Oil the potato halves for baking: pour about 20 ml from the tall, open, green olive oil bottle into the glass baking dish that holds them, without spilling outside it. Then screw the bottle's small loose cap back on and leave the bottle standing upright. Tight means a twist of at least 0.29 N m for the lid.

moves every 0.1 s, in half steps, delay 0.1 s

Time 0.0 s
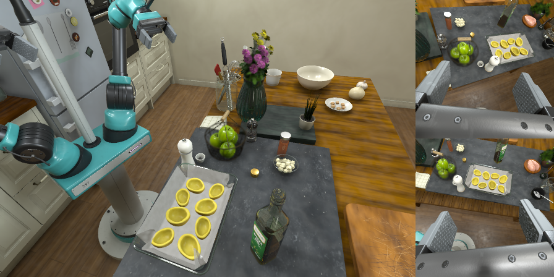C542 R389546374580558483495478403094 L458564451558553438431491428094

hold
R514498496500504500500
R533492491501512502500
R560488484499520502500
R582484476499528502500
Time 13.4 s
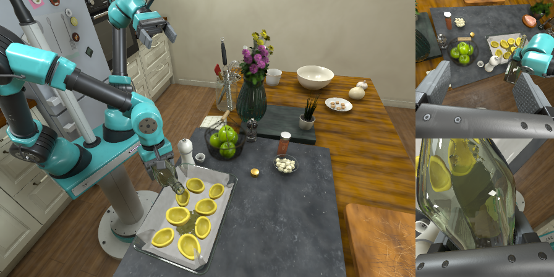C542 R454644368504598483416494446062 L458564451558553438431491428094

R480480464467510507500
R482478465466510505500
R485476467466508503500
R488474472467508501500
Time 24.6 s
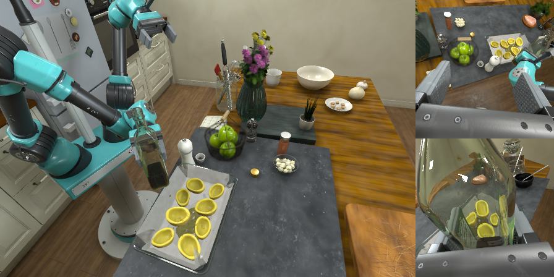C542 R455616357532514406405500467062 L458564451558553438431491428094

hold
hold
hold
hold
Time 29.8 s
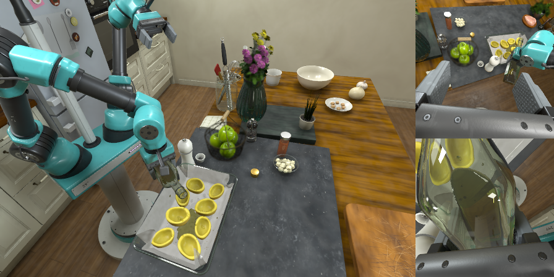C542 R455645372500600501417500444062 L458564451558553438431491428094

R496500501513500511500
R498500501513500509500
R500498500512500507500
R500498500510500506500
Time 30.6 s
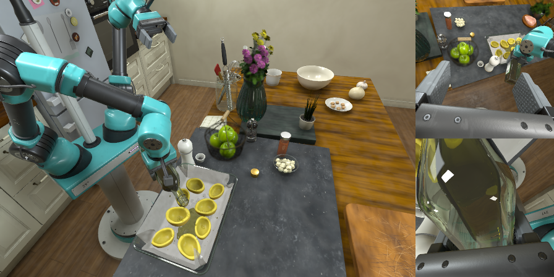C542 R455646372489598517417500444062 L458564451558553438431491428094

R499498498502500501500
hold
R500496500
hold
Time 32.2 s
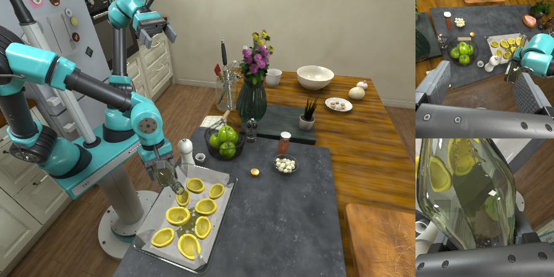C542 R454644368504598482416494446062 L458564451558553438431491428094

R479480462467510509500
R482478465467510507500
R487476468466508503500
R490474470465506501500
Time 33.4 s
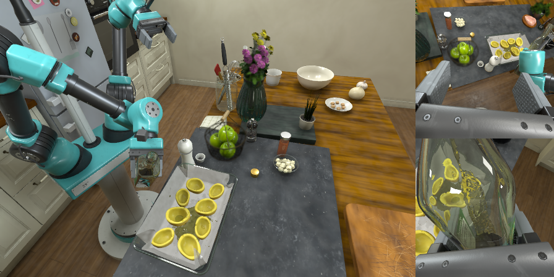C542 R449628351504558418407472476062 L458564451558553438431491428094

R511472501472496481500
R510472506474494480500
R511474511475492478500
R511476516477490477500
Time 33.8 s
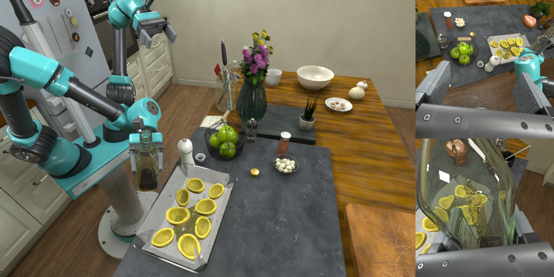C542 R452622352515538408404482477062 L458564451558553438431491428094

R511478516479488477500
R509480516484488478500
R509484516487490481500
R508488514490492486500
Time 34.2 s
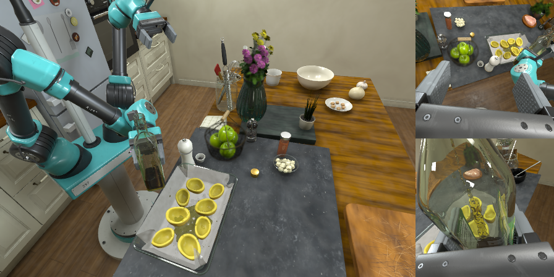C542 R454617355528520406404496471062 L458564451558553438431491428094

R505492511493494489500
R502496506496496495500
hold
hold
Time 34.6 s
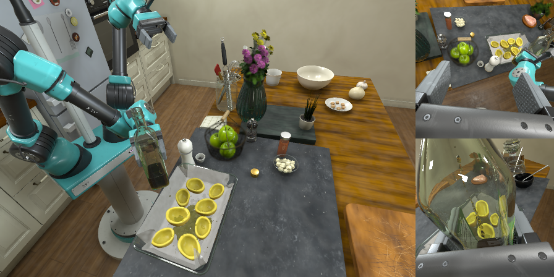C542 R455616357532513406405500467062 L458564451558553438431491428094

hold
R500498500
hold
hold
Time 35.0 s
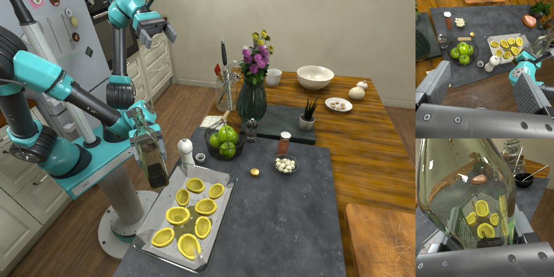C542 R455616357532514406405500467062 L458564451558553438431491428094

hold
hold
hold
hold
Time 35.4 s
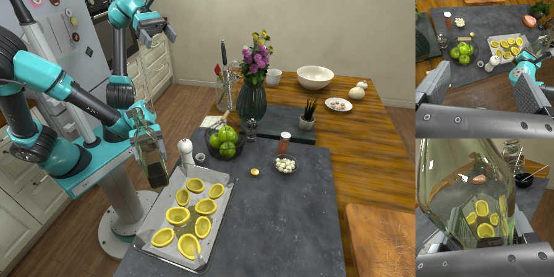C542 R455616357532514406405500467062 L458564451558553438431491428094

hold
hold
hold
hold
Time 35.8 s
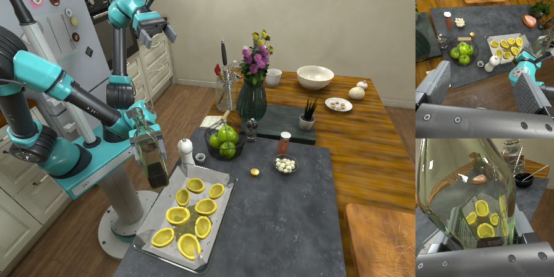C542 R455616357532514406405500467062 L458564451558553438431491428094

hold
hold
hold
hold
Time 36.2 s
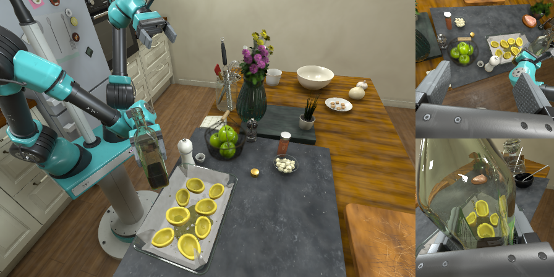C542 R455616357532514406405500467062 L458564451558553438431491428094

hold
hold
hold
hold
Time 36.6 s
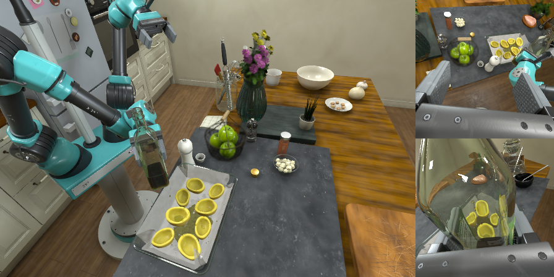C542 R455616357532514406405500467062 L458564451558553438431491428094

hold
hold
hold
hold
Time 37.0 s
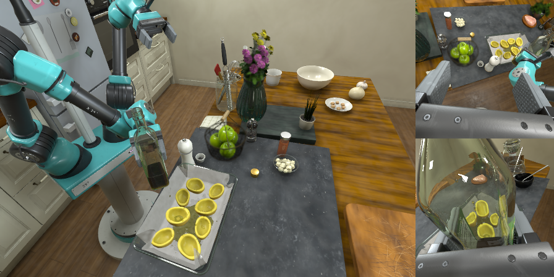C542 R455616357532514406405500467062 L458564451558553438431491428094

hold
hold
hold
hold
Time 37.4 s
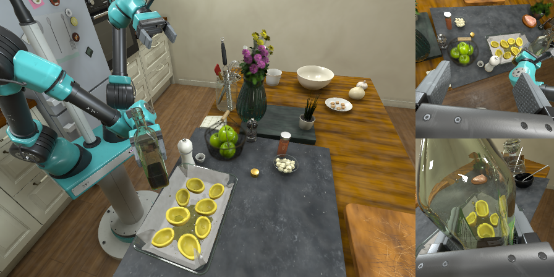C542 R455616357532514406405500467062 L458564451558553438431491428094

hold
hold
hold
hold
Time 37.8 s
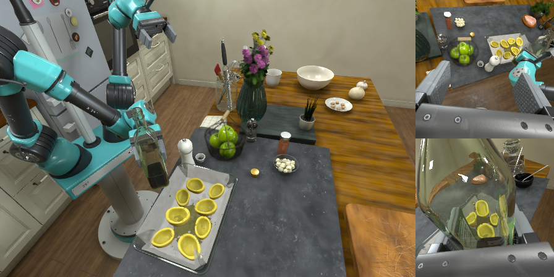C542 R455616357532514406405500467062 L458564451558553438431491428094

hold
hold
hold
hold
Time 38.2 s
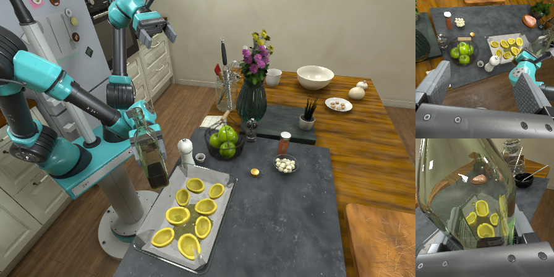C542 R455616357532514406405500467062 L458564451558553438431491428094

hold
hold
hold
hold
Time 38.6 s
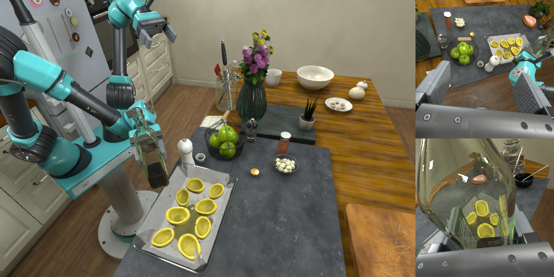C542 R455616357532514406405500467062 L458564451558553438431491428094

hold
hold
hold
hold
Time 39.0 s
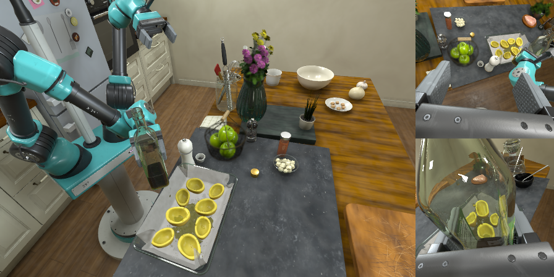C542 R455616357532514406405500467062 L458564451558553438431491428094

hold
hold
hold
hold
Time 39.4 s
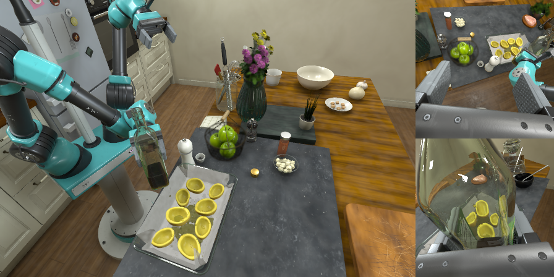C542 R455616357532514406405500467062 L458564451558553438431491428094

hold
hold
hold
hold
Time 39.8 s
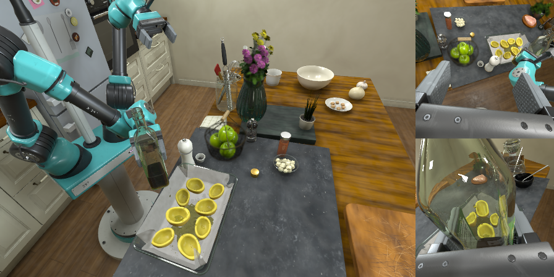C542 R455616357532514406405500467062 L458564451558553438431491428094

hold
hold
hold
hold
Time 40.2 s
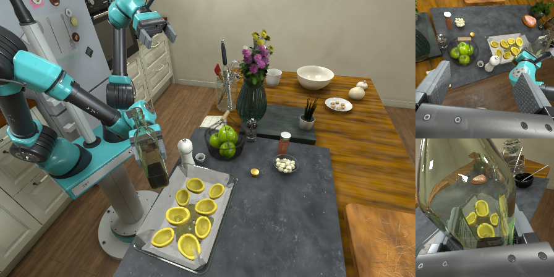C542 R455616357532514406405500467062 L458564451558553438431491428094

hold
hold
hold
hold
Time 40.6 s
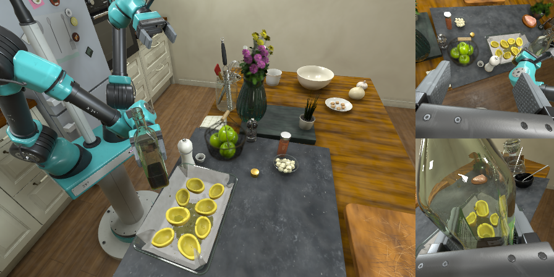C542 R455616357532514406405500467062 L458564451558553438431491428094

hold
hold
hold
hold
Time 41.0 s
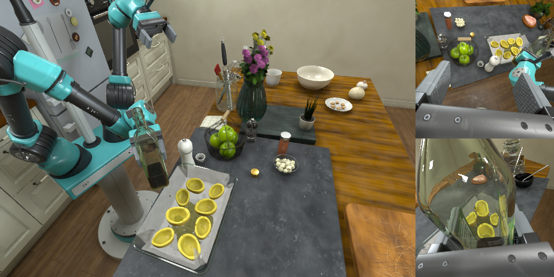C542 R455616357532514406405500467062 L458564451558553438431491428094

hold
hold
hold
hold
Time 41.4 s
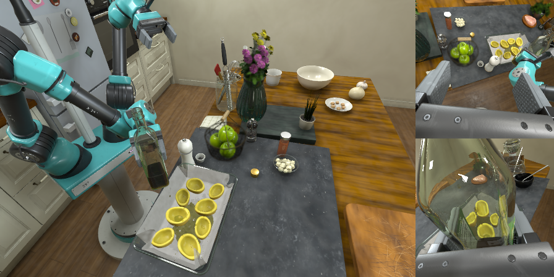C542 R455616357532514406405500467062 L458564451558553438431491428094

hold
hold
hold
hold
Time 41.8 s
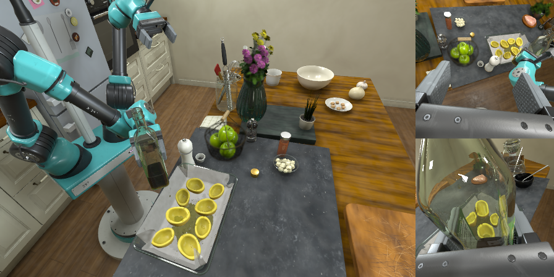C542 R455616357532514406405500467062 L458564451558553438431491428094

hold
hold
hold
hold
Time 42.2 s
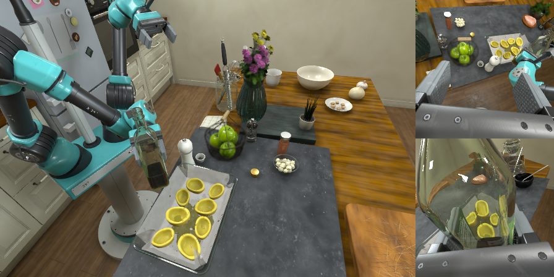C542 R455616357532514406405500467062 L458564451558553438431491428094

hold
hold
hold
hold
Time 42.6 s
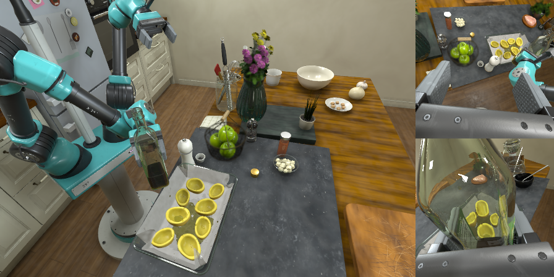C542 R455616357532514406405500467062 L458564451558553438431491428094

hold
hold
hold
hold
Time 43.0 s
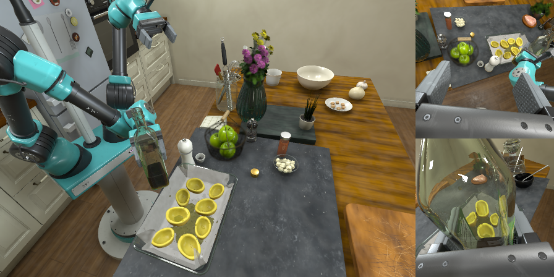C542 R455616357532514406405500467062 L458564451558553438431491428094

hold
hold
hold
hold
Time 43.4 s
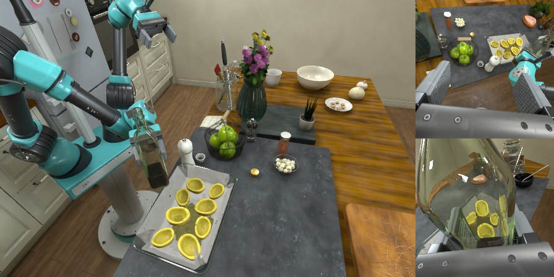C542 R455616357532514406405500467062 L458564451558553438431491428094

hold
hold
hold
hold
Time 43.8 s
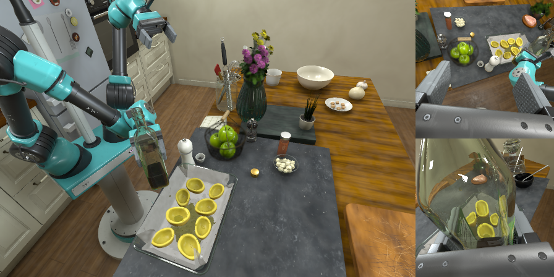C542 R455616357532514406405500467062 L458564451558553438431491428094

hold
hold
hold
hold
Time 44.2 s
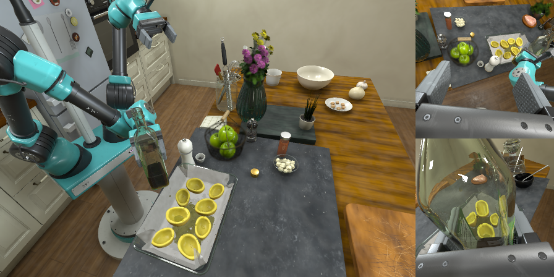C542 R455616357532514406405500467062 L458564451558553438431491428094

hold
hold
hold
hold
